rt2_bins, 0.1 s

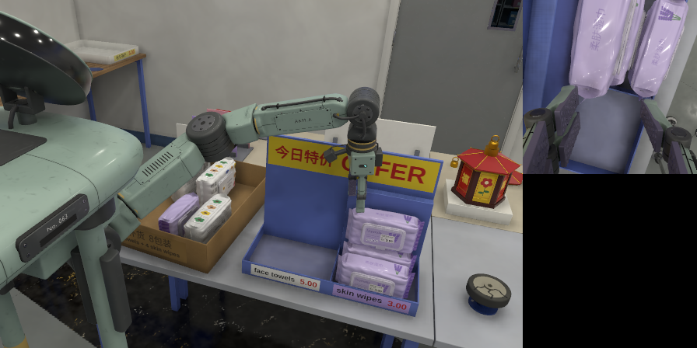R 580 -530 1018, 12 -8 -99, -97 -24 -9, 57. Base. Camera -355 -568 1570, 84 26 -48, 31 -95 3

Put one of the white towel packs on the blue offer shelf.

0 126 139 127 129 129 117 69 128 128 128
